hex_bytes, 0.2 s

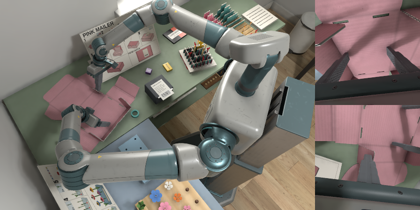R -293 1117 705, -19 94 -28, -52 -34 -78, 0. L -277 1166 543, 24 90 36, -83 0 56, 108. Base. Camera 1185, 3 88 47, 100 -3 0

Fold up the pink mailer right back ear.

8018868FC800800800FFF8037FF7FE800800800273800800800
